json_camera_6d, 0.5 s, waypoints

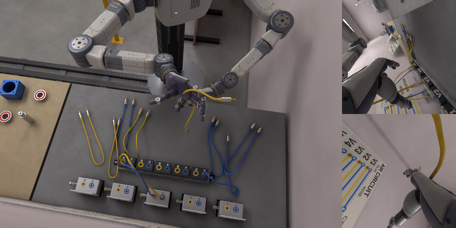R 13 -13 778, -32 68 -66, 95 18 -27, 96, tips 15 -36 107, 21 129 108, 4 130 109, -13 130 105, -31 125 84. L 84 1 1123, -38 92 -9, 91 36 -19, 96, tips 15 12 123, 24 -106 124, 6 -106 125, -10 -40 66, -21 -39 60. Base. Camera 1184, -1 -38 -92
{"right": {"position": [0.013, -0.013, 0.778], "rotation": [0.068, 0.715, 0.696, 0.946, 0.176, -0.273], "gripper": 0.096, "thumb": [0.015, -0.036, 0.107], "index": [0.021, 0.129, 0.108], "middle": [0.004, 0.130, 0.109], "ring": [-0.013, 0.130, 0.105], "little": [-0.031, 0.125, 0.084]}, "left": {"position": [0.084, 0.001, 1.123], "rotation": [0.143, 0.158, 0.977, 0.914, 0.358, -0.191], "gripper": 0.096, "thumb": [0.015, 0.012, 0.123], "index": [0.024, -0.106, 0.124], "middle": [0.006, -0.106, 0.125], "ring": [-0.010, -0.040, 0.066], "little": [-0.021, -0.039, 0.060]}, "base": [0.000, 0.000, 0.000]}

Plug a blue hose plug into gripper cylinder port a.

{"right": {"position": [0.012, -0.013, 0.778], "rotation": [0.068, 0.713, 0.698, 0.946, 0.177, -0.273], "gripper": 0.096, "thumb": [0.015, -0.036, 0.107], "index": [0.021, 0.130, 0.107], "middle": [0.004, 0.130, 0.109], "ring": [-0.013, 0.130, 0.105], "little": [-0.031, 0.125, 0.084]}, "left": {"position": [0.084, 0.001, 1.123], "rotation": [0.143, 0.158, 0.977, 0.914, 0.358, -0.191], "gripper": 0.096, "thumb": [0.015, 0.012, 0.123], "index": [0.024, -0.106, 0.125], "middle": [0.006, -0.107, 0.125], "ring": [-0.010, -0.040, 0.066], "little": [-0.021, -0.039, 0.059]}, "base": [0.000, 0.000, 0.000]}
